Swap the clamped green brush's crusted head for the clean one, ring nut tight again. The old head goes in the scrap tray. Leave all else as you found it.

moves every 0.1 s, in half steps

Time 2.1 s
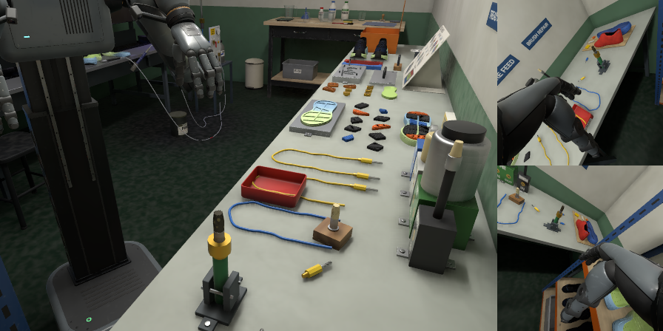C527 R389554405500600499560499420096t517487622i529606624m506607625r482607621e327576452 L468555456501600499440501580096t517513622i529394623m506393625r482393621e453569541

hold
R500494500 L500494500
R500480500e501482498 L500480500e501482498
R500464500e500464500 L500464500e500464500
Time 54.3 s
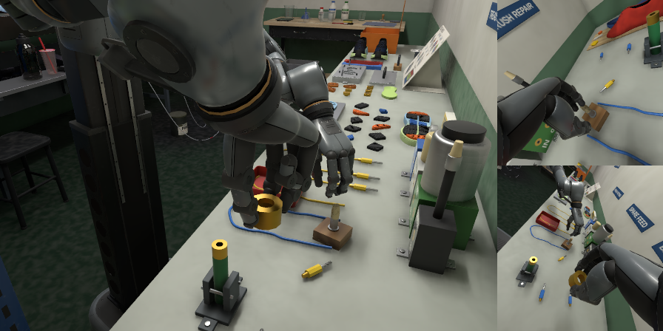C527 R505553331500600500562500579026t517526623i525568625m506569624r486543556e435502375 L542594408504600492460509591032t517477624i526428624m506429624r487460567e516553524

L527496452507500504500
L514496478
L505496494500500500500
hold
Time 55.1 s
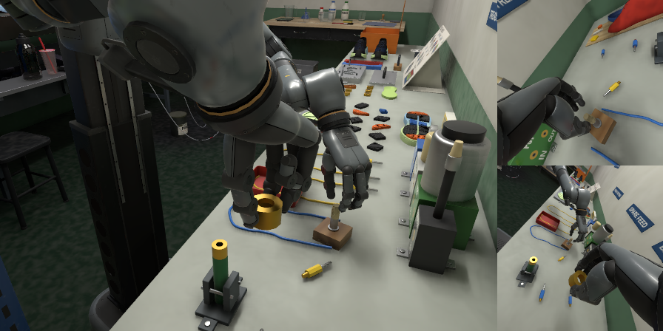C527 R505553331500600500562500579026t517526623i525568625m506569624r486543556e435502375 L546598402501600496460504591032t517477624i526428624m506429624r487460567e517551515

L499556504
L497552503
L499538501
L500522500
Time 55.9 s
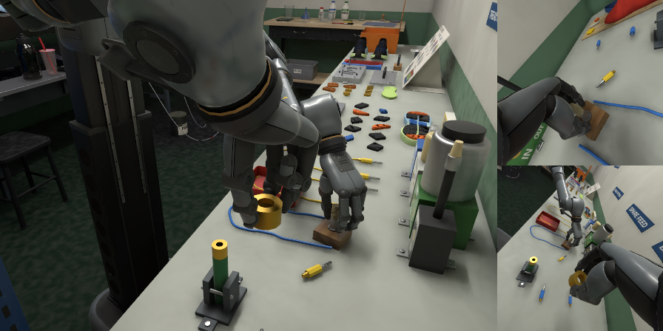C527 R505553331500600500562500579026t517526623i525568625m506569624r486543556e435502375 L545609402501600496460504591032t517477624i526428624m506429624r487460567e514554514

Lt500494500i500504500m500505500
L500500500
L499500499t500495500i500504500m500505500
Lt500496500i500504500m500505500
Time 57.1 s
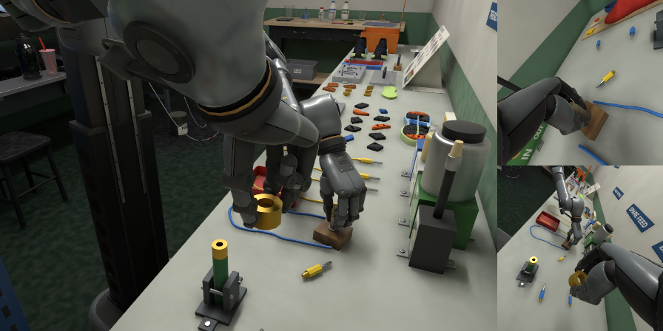C527 R505553331500600500562500579026t517526623i525568625m506569624r486543556e435502375 L545610402501600496460504591008t517465623i525438625m506445625r487460567e514554514

L500474500t503475491i499513496m500509494
L497450497r500500497
Rt504533487 L484440488501506499500t503480492i499515495m500506497r500500497e520484499
L467440474500514500500i499517494m500502500r500500497
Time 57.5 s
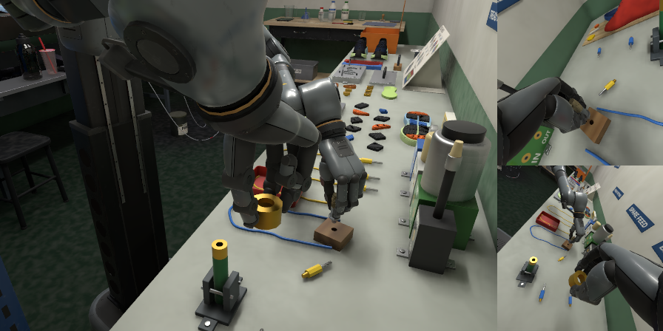C527 R505553331500600500562500579026t517526623i525568625m506569624r486543556e435502375 L543599400502600496463504593001t516461623i525436625m506450621r487460563e516552514

L445448457500524500500t504480492m500501500r500500497
L426456442500532500500t504479492i498518494r500500497
L417460434500534500500t504478491i498519493m500502499
L415460433500536500500r500499497
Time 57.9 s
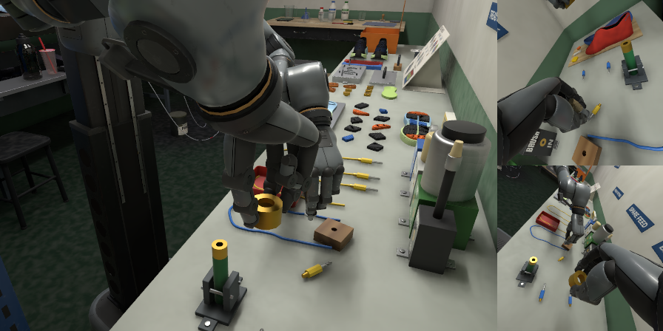C527 R505553331500600500562500579026t517526623i525568625m506569624r486543556e435502375 L529591389501600496482504598001t516461623i525436625m506450621r487460560e518548505

L414460434500536500500i498520492
L414458434500536500500t505476489i498521492m500503499
L414460434499534501500r500499499
L414460434499534501500t506473487i498523491m500504499
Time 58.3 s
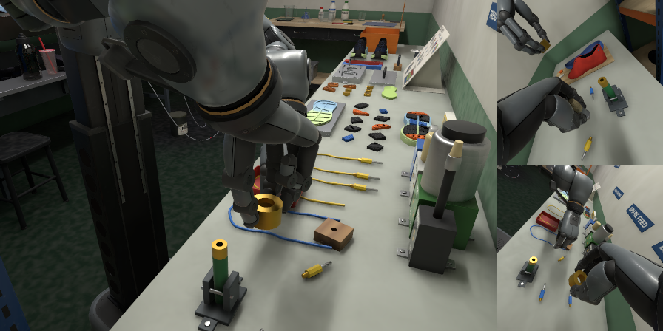C527 R505553331500600500562500579026t517526623i525568625m506569624r486543556e435502375 L508581373500600496512504599000t516460622i525436625m506451621r487458557e517542490

L417460434500534500500r500499499
L421462438500534500500t506473487r500499499
L435476450499528501500i498524490m500502499
L451492465499520501500
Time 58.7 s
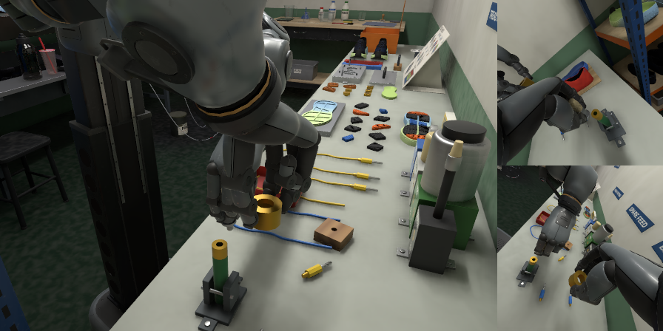C527 R505553330500600500562500579026t517526623i525568625m506569624r486543556e435502375 L492575361499600496534504594000t516460622i525436625m506452622r486457556e511534475

L473514479499510501500
L488528492500504500500
L499522499
L500508500t507473487m500501500
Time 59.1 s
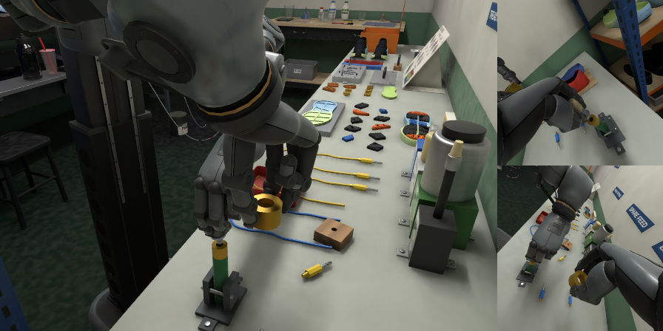C527 R505553331500600500562500579026t517526623i525568625m506569624r486543556e435502375 L490580359499600497538503593000t516460622i525436625m506451622r486457556e507533471

hold
hold
L505504507495500514500
L509508511492500525500
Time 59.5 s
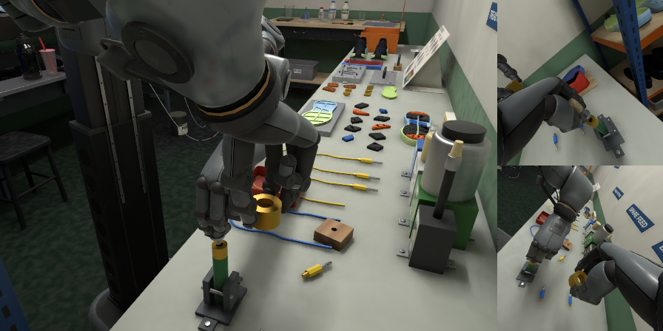C527 R505553330500600500562500579026t517526623i525568625m506569624r486543556e435502375 L490580360492600495537508593000t516460622i525436625m506451622r486457556e508534472

L510508509494500519500
L506504502
L500508500i498525489m500499500
L497510500
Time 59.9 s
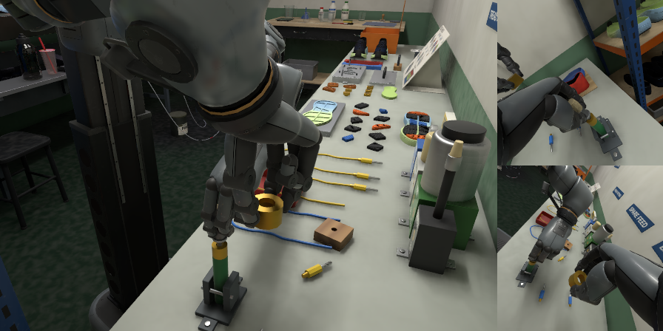C527 R505553331500600500562500579026t517526623i525568625m506569624r486543556e435502375 L491582360487599493537512592000t516460622i525436625m506451622r486457556e508536474

L499512501
L500514500
L501514501
L500510500
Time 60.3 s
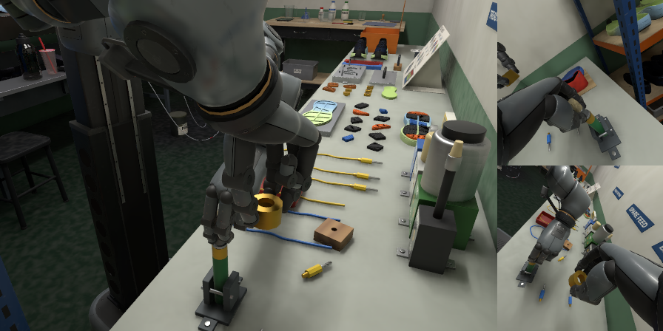C527 R505553331500600500562500579026t517526623i525568625m506569624r486543556e435502375 L491585360486599493537512592000t516460622i525436625m506451622r486457556e507537474

L500506500
L500504500t507473486m500499501
hold
hold
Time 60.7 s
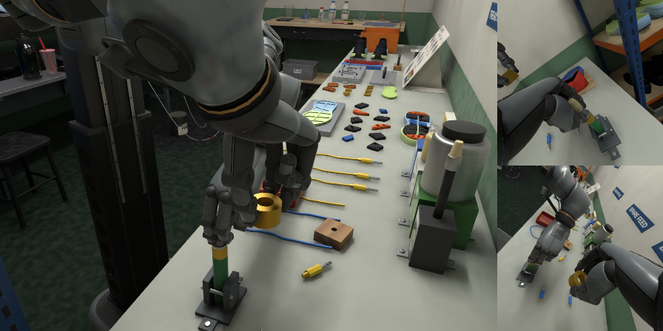C527 R505553331500600500562500579026t517526623i525568625m506569624r486543556e435502375 L491585360487599492537512592000t516460622i525435625m506451622r486457556e507537474

Lt504486495i499514496
Lt499500500i500501500m500500499
Lt500501500i500499500m500499500
Lt500501500i500499500m500498500
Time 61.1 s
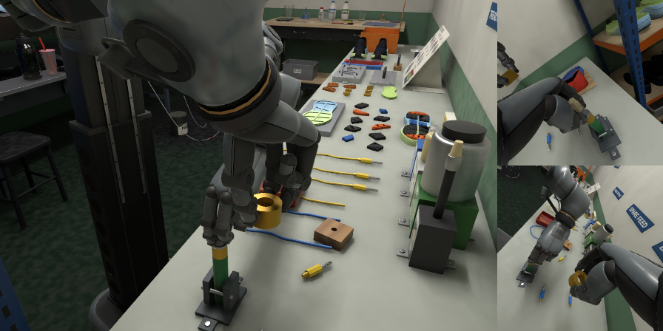C527 R505553331500600500562500579026t517526623i525568625m506569624r486543556e435502375 L491585360487599493537512592003t516462623i525433626m506451621r486457556e507537474

Lt500502500i500499500m500497501
L499498501t500502500i500498500m500496501
L499474501t500511500i501493499m500484502r500501504
L500446500t501515501i501489499m500477502r500501505e518482500
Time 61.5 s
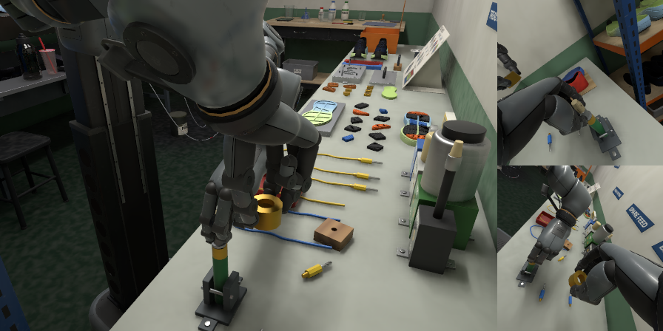C527 R505553331500600500562500579026t517526623i525568625m506569624r486543556e435502375 L491582360487599493537512592016t516468623i526429625m506441623r487458558e508537475

L502424504500498500500i501493499m500483502r500501505
R499500504500498500500 L505420512500496500500i500498499r500501505
R493504517500488500500 L518438534500488500500t500503500i500503500r500501505e543496536
R485510535500476500500 L530460559501478499500i500504500r500501504e549510562
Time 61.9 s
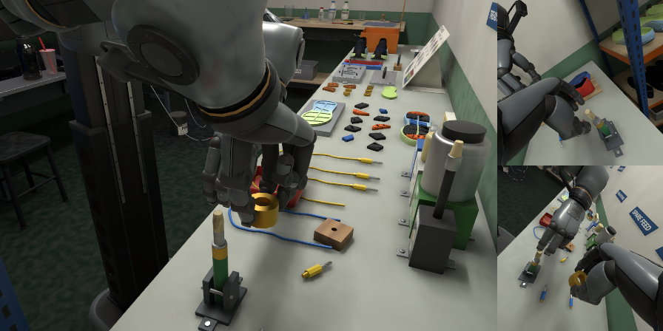C527 R504553332500600500559500581026t517526623i525568625m506569624r486543556e433504374 L492568363487599492532512594035t517478624i526425624m506428624r487459564e515534478

R475518555500460500500 L542474585503468497500r500501503
R466524574501448499500 L548474599504462496500
R458530586503442500500 L552474607504460496500
R454530588503440500500e451530492 L552474607505460497500
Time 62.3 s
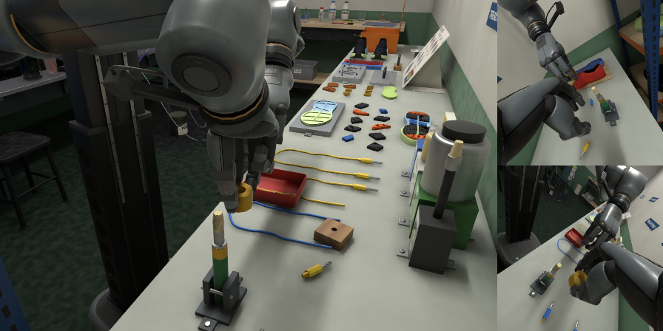C527 R496559349500600500521500598026t517526623i525568625m506569624r486543556e422512371 L504561386493599490503510599034t517478623i526428624m506428624r487460567e523540498

R460530575501446501500 L553476606505458497500
R471530557501458501500t503532488i499481494 L553476606505458497500
R482536535501474501500 L553476606507460498500
R491538516500488500500 L554476604507460498500
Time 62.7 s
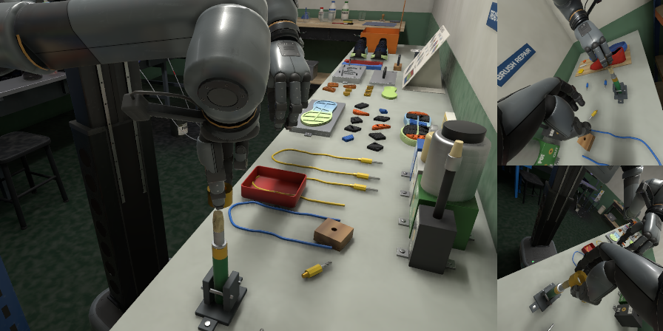C527 R490567359500600500494500600026t516526623i525568625m506569624r486543556e416517371 L516556409497600492472507596034t517478623i526428624m506428624r487460567e526543518

R498524506 L554476604507458498500
L554476604507458498500
R500500500503500500500 L553476606507460498500
L555476607507460498500
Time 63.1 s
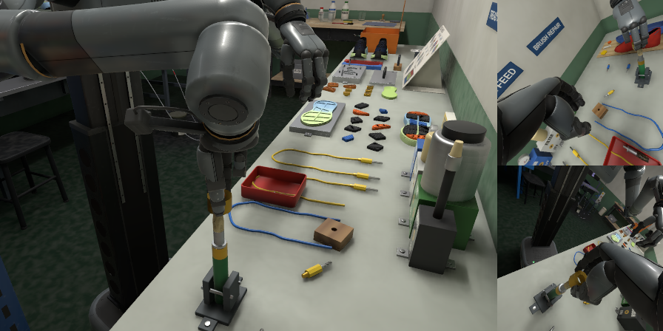C527 R490569360500600501494499600026t516526623i525568625m506569624r486543556e416518371 L527550432500600495445505583034t517478623i526428624m506428624r487460567e525542535

R501498501500500500500 L553476603508460499500
R500498500 L550478595507462501500
L540482573506470500500
Rt505533487 L527488551506480500500
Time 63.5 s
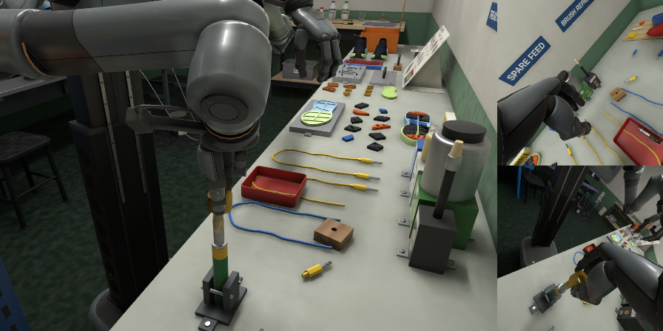C527 R490569360500600500494500600026t516526623i525568625m506569624r486543556e416518371 L536546449501600498427502568034t517478623i526428624m506428624r487460567e522540548

L514494526503490500500
L506500508
hold
hold
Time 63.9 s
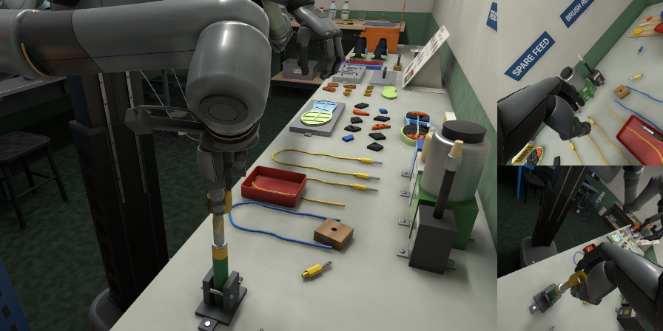C527 R490569360500600500494500600026t516526623i525568625m506569624r486543556e416518371 L538545453501600499424501565034t517478623i526428624m506428624r487460567e521540550

R496502502496500499500
R495504503494500498500
R496508502
R497512500
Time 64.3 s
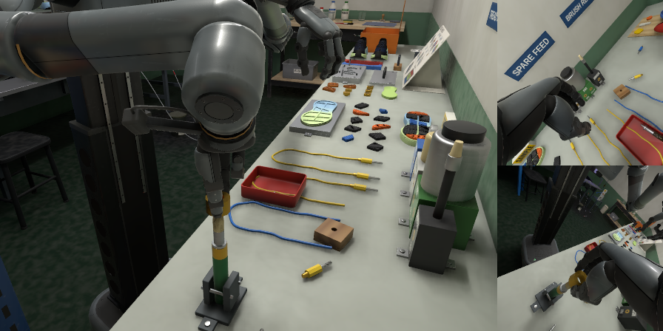C527 R489570360501600498494502600026t516526623i525568625m506569624r486543556e414519371 L538545453501600499424501565034t517478623i526428624m506428624r487460567e522540550

R499520499
R500526500
R500532500
R500538500t506532488i499481493
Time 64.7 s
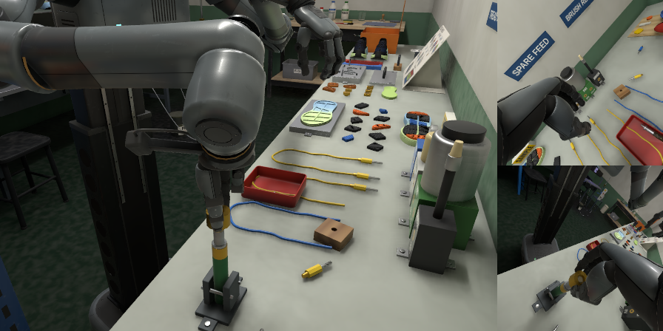C527 R489577360501600498494502600026t516526623i525568625m506569624r486543556e415521372 L538546452501600499424501565034t517478623i526428624m506428624r487460567e522540550

R499538501
R499532501
R500524500
R500518500
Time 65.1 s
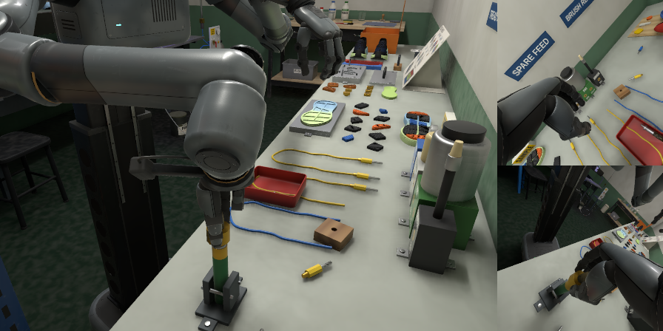C527 R490583360501600498494502600026t518526623i525568624m506568624r486543556e416524373 L538546452501600499424501565034t517478623i526428624m506428624r487460567e522540550

hold
hold
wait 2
Rt503533488
hold
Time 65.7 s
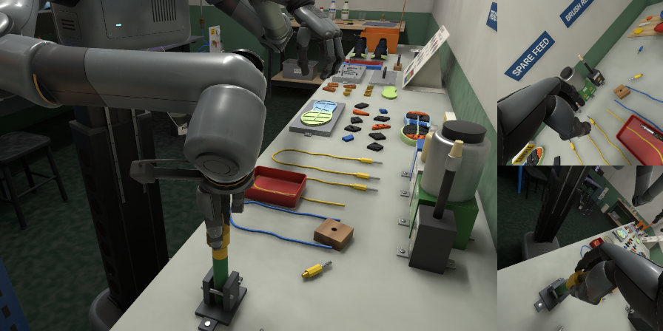C527 R489584360501600498494502600026t518526623i525568624m506568624r486543556e416524374 L538546453501600499424501565034t517478623i526428624m506428624r487460567e522540550

hold
R500504503499500499500
R500508503500500497500
R501510501
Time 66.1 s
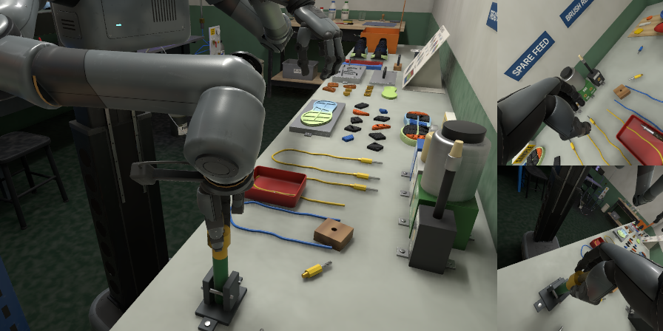C527 R489585360502600498494502600026t517525623i525568624m506568624r486543556e416524374 L538546453501600499424501565034t517478623i526428624m506428624r487460567e522540550

R503508500
R501506501
hold
R500502500
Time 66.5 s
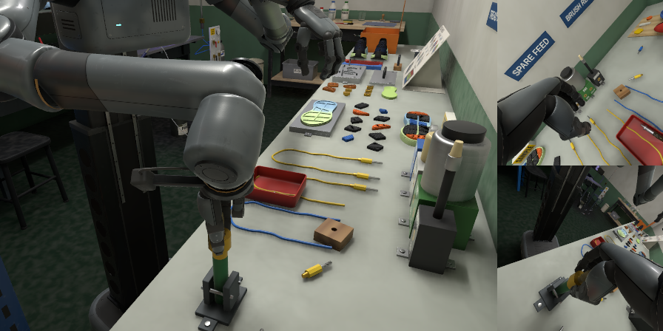C527 R490586360502600498494502600026t517525623i525568624m506568624r486543556e416525374 L538545453501600499424501565034t517478623i526428624m506428624r487460567e522540550

R499500499
R499502499
R499506501
R500506503
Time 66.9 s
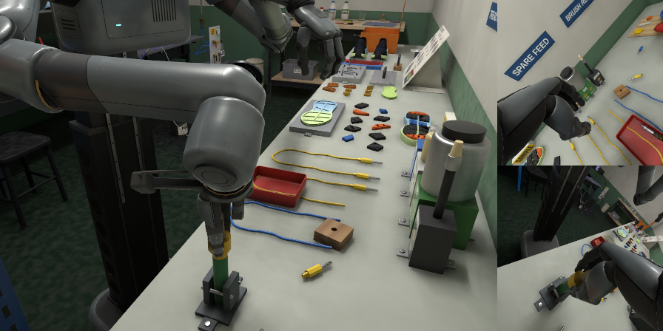C527 R490587360502600498494502600026t517525623i525567624m506568624r486543556e416525374 L538545453501600499424501565034t517478623i526428624m506428624r487460567e522540550

R501504501
R501504501
hold
hold
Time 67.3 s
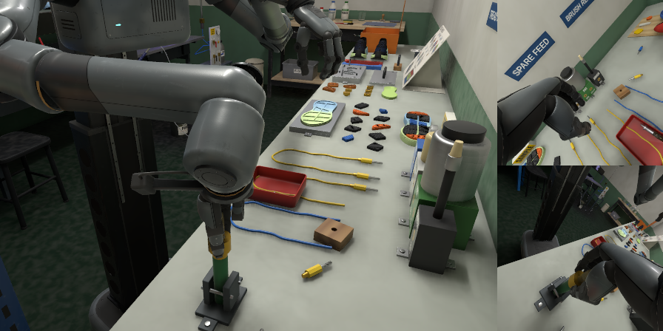C527 R490587360502600498494502600026t517525623i525567624m506568624r486543556e417525374 L538545453501600499424501565034t517478623i526428624m506428624r487460567e522540550

hold
Re499510504
R501504501e501522511 L501500501
R503504503500498500500e505530518
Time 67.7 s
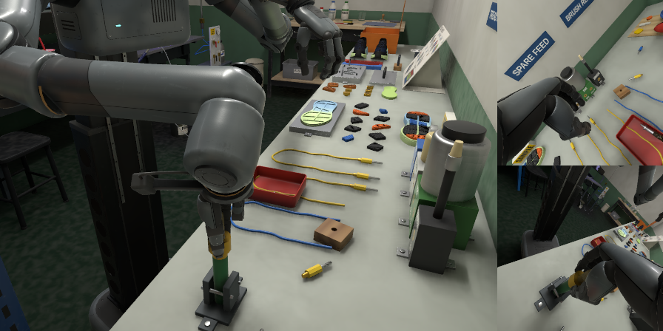C527 R490587360502600498494502600026t517525623i525567624m506568624r486543556e417527375 L538545453501600499424501565034t517478623i526428624m506428624r487460567e522540550

Re507526517
R500504503500500500500
Rt503534487i499483495m500485495
hold
hold
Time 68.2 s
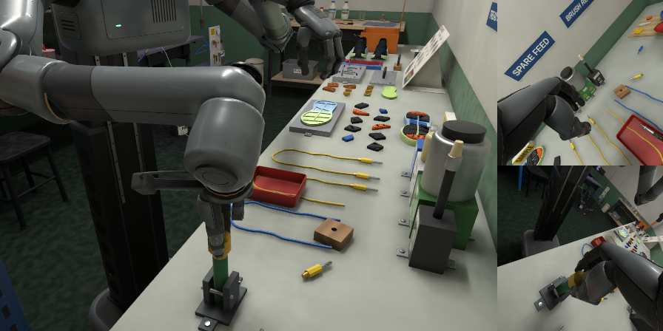C527 R490587360502600498493503600026t517525623i525567624m506568624r486543556e417531377 L538545453501600499424501565034t517478623i526428624m506428624r487460567e522540550

R503504503500516500500
R503504503500536500500
R502504504500556500500
R502506504500574500500
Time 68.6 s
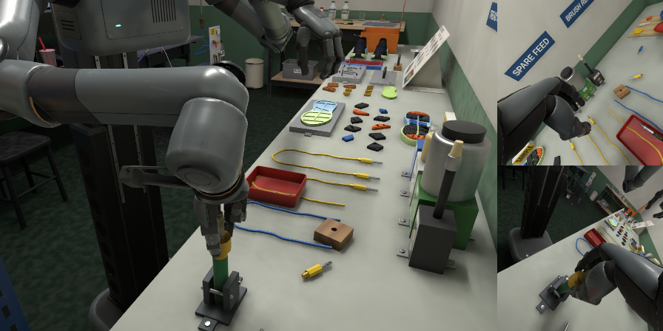C527 R490587360502600497511503599026t516525623i525567624m506568624r486543556e411533377 L538545453501600499424501565034t517478623i526428624m506428624r487460567e522540550

R504506504500592500500
R504506504500606500500
R504506504499612499500
R503508503499612499500
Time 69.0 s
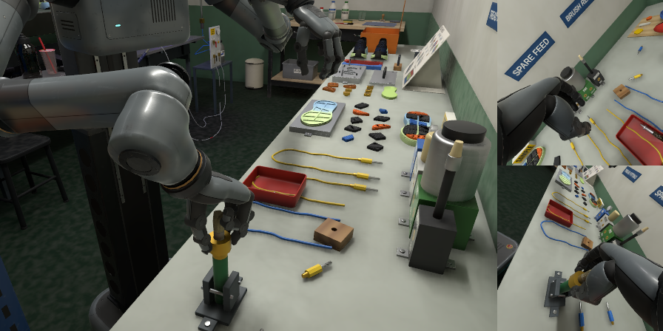C527 R490587360499600496580503560026t516525623i525567624m506568624r486543556e392540380 L538545453501600499424501565034t517478623i526428624m506428624r487460567e522540550

R504508501500610500500
R504508501500610500500e458548551
R504508501499612499500e482560562
R503508500499612499500e505562566
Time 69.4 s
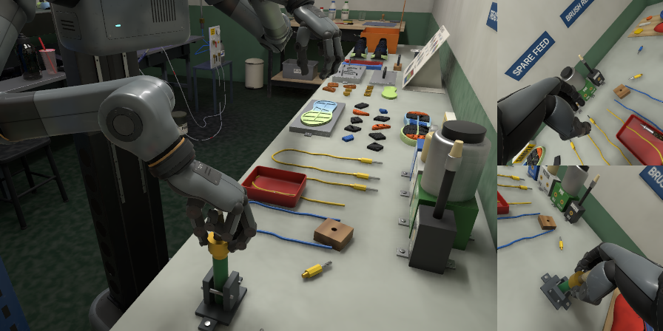C527 R490587360497600498598503482026t515525623i525567624m506568624r486543556e383549390 L538545453501600499424501565034t517478623i526428624m506428624r487460567e522540550

R503508500500612500500t506534487m500485494
R503506500499612501500
R501506499499612501500
R501506499499612501500
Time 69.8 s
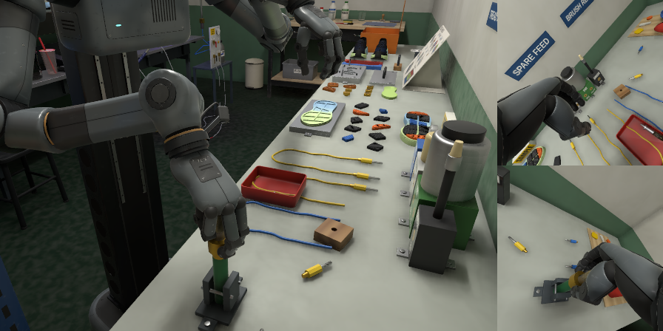C527 R490587360497600501553502415026t516525623i525567624m506568624r486543556e393560403 L538545453501600499424501565034t517478623i526428624m506428624r487460567e522540550

R500506500499612501500
R499504499499612501500e600506535 L500500497
R499504499499612501500
R497504500499604501500
